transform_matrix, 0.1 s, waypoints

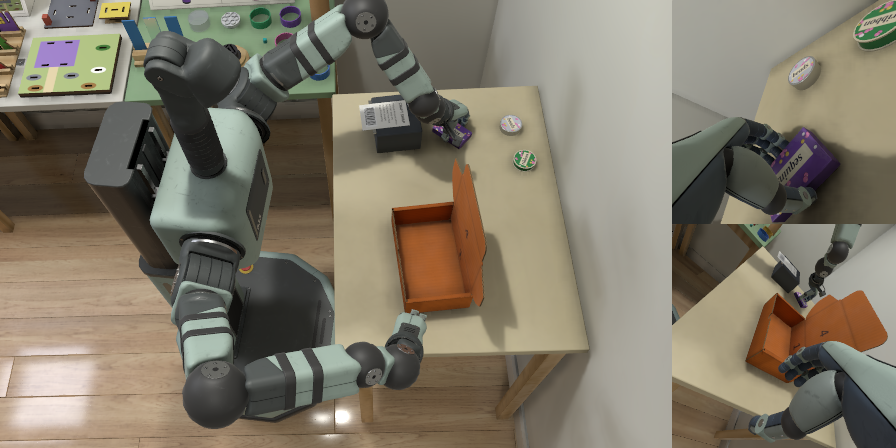R 436 -236 961, 1 1 -100, 18 98 1, 55, tips 13 6 105, 17 73 105, 4 74 106, -10 74 102. L 521 361 819, 1 0 -100, -58 -81 -1, 48, tips 13 -10 105, 18 -70 105, 3 -71 105, -11 -70 102. Base. Camera 422 -620 2155, -11 46 -88, 99 12 -5
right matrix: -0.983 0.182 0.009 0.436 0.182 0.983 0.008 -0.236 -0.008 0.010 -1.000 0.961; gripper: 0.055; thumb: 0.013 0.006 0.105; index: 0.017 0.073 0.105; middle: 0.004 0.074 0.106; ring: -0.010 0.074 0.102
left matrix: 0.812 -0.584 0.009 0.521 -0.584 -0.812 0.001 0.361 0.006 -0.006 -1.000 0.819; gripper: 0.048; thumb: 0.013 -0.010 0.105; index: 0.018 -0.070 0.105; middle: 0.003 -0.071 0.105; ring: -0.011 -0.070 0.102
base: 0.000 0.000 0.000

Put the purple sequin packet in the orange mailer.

right matrix: -0.981 0.194 0.013 0.436 0.194 0.981 0.011 -0.236 -0.010 0.013 -1.000 0.962; gripper: 0.056; thumb: 0.013 0.005 0.104
left matrix: 0.812 -0.583 0.009 0.521 -0.583 -0.812 0.002 0.362 0.006 -0.007 -1.000 0.819; gripper: 0.034; thumb: 0.013 -0.021 0.103; index: 0.018 -0.062 0.105; middle: 0.003 -0.069 0.104; ring: -0.010 -0.069 0.102
base: 0.000 0.000 0.001
